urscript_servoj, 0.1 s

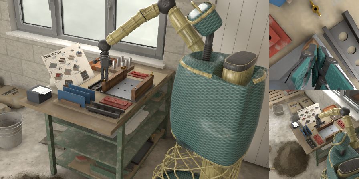R joints 137 0 29 94 -25 -50 -9, 752 34 881, -1 0 -100, 74 -67 -1, 4. Torso joints 487. Base. Camera -481 1338 1654, 54 -72 -43, -79 -61 5
servoj([2.3981, -0.0023, 0.5124, 1.6459, -0.4366, -0.8749, -0.1497])
rq_move(246)
set_torso([0.487])
set_base([0.000, 0.000, 0.0000])

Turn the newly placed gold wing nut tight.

servoj([2.4184, -0.0383, 0.4720, 1.6480, -0.3763, -0.8567, 0.0078])
rq_move(255)
